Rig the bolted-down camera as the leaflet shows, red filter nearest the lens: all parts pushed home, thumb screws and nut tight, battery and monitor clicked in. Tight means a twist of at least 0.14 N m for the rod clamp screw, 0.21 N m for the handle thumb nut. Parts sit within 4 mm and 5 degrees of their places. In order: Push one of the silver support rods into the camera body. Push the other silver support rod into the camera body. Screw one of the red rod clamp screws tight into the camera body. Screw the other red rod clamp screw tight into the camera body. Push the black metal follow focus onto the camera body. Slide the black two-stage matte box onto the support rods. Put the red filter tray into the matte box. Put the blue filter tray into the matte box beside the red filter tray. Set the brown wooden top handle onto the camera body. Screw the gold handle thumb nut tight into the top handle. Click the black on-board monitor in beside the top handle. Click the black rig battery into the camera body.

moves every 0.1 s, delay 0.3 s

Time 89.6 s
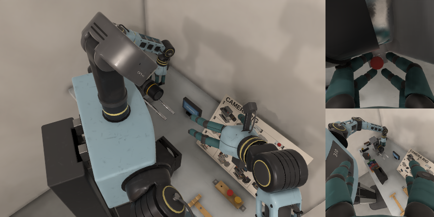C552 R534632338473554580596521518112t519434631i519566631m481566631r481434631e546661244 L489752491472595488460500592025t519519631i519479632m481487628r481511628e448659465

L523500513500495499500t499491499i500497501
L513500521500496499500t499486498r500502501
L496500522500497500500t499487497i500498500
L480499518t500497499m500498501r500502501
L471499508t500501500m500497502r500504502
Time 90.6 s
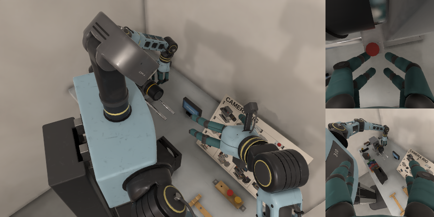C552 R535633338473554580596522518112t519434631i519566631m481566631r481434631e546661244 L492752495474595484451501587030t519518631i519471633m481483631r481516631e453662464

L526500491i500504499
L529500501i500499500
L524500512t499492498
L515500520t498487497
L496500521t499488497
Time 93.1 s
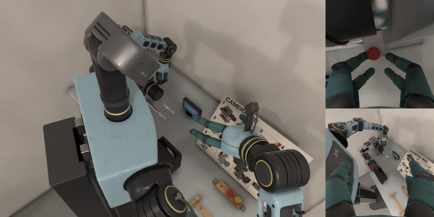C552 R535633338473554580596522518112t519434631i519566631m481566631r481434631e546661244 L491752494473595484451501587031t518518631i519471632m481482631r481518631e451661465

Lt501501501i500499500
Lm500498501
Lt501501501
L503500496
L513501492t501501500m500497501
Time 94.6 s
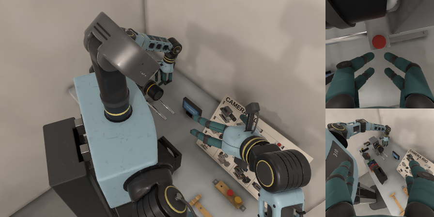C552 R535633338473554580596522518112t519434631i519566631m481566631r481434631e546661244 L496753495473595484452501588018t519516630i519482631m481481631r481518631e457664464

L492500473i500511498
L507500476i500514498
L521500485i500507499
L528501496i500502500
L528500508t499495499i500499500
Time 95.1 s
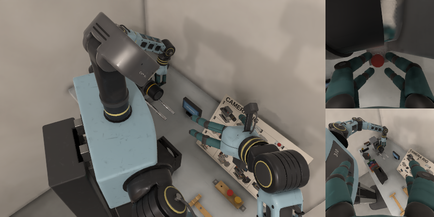C552 R534632338473554580596521518112t519434631i519566631m481566631r481434631e546661244 L489752490473595485451500587023t519518631i519479631m481481631r481518631e448659465

L522501517t498490498
L506500521t498487497i500498500
L487499520
L474498513t500499500
L469499502t501502501
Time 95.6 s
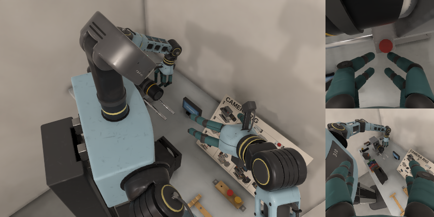C552 R534633338473554580596521518112t519434631i519566631m481566631r481434631e546661245 L498753492473595484452501588021t518520631i519482631m481481631r481518631e455663464

L475499490
L481500478i500504500
L492500474i500512499
L508500476i500514498
L522500485i500507499
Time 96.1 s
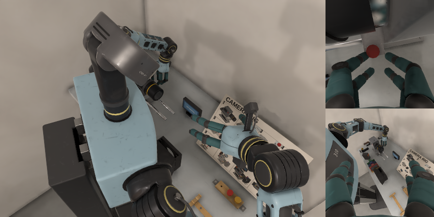C552 R535633338473554580596521518112t519434631i519566631m481566631r481434631e546661244 L492752495474595485451501587030t519518631i519471632m481481631r481518631e452662464

L529500496i500501500
L527501508
L521501518t498489498i500498500
L506501521t498487497
L488498520t499493498
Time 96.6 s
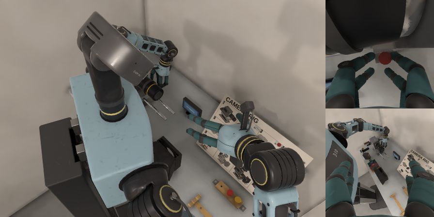C552 R533632338473554580596521518112t519434631i519566631m481566631r481434631e546661245 L493752489473595485451500587029t520529633i519483631m481481631r481518631e451661464

L474498512t500499500
L469499502t501502500
L475499490t501503501
L481500478
L492500474i500511498
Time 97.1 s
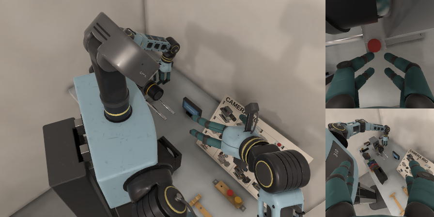C552 R535633338473554580596521518112t519434631i519566631m481566631r481434631e546661244 L494752496473595485452501588019t518516631i519481631m481481631r481518631e455664464

L508500476i500513498
L522500486i500507499
L528501496i500501500
L527500508t499495499
L521501517t498489497
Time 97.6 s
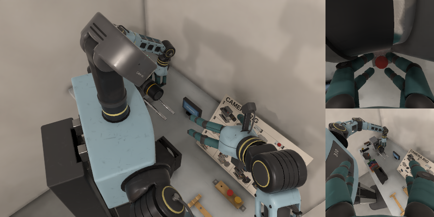C552 R534632338473554580596521518112t519434631i519566631m481566631r481434631e546661244 L490752489473595485451500587022t519519631i519481631m481481631r481518631e448660465

L506501521t498486497
L487499520t499493498
L474498513t500499500
L469498503t501502501
L476499490t501503501
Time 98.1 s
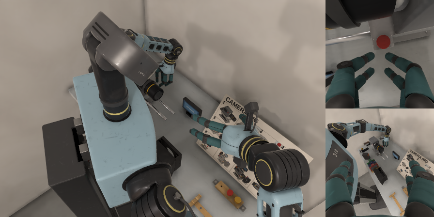C552 R535633338473554580596522518112t519434631i519566631m481566631r481434631e546661244 L498753494473595484452501588018t518517630i519482631m481481631r481518631e457665463

L481500478
L486500476t500501500i500511498
L492500483i500513498
hold
Li500501500
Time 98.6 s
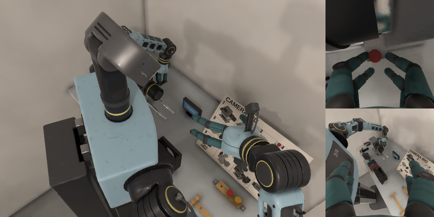C552 R535633338473554580596522518112t519434631i519566631m481566631r481434631e546661244 L491752493473595485451500587030t519518631i519472632m481481631r481518631e450661464

hold
Lm500499501
L499500496
L507500493i500499500m500498501
L517500490m500497501
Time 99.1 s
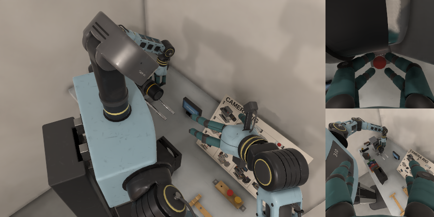C552 R535633338473554580596521518112t519434631i519566631m481566631r481434631e546661245 L489752490473595485451500587019t519518631i519483631m481483630r481518631e447659465

L525500494
L528499502m500499500
L525500513t499492498
L516500520t498487498
L498500521t499487497
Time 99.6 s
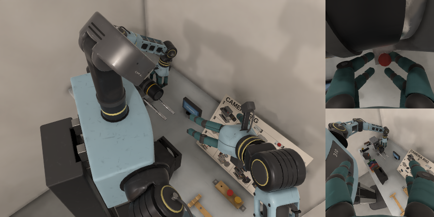C552 R533632338473554580596521518112t519434631i519566631m481566631r481434631e546661245 L492752488472595485451500587030t520528633i519482631m481481631r481518631e449661464

L481499517t500497499
L471498507t500501500
L470499497t500503501
L479499484
L485500474i500508499
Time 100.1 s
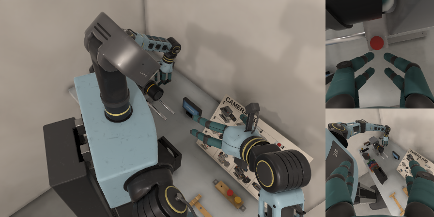C552 R535633338473554580596522518112t519434631i519566631m481566631r481434631e546661244 L495753496473595484452501588018t518516630i519482631m481481631r481518631e456665463

L500500474i500514498
L515500480i500512498e509501500
L526500491i500503499
L529500501i500499500
L525501513
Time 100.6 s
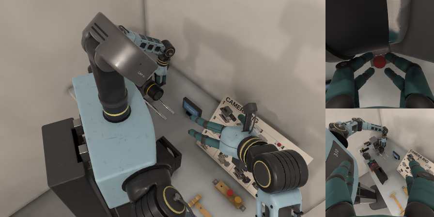C552 R534632338473554580596521518112t519434631i519566631m481566631r481434631e546661244 L490752489473595485451500587021t518519631i519481631m481481631r481518631e448660464

L515501520t499487497
L496500521t500489497
L480499517t500497499
L471498507t500501501
L471499497t500503501
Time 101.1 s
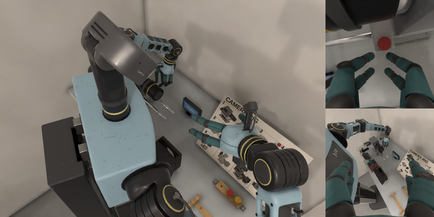C552 R535633338473554580596522518112t519434631i519566631m481566631r481434631e546661244 L498753493472595484452501588020t518518631i519482631m481481631r481518631e456664464

L479499484
L485500474i500508499
L499500474i500513498
L515500480i500512498
L525501491i500504499
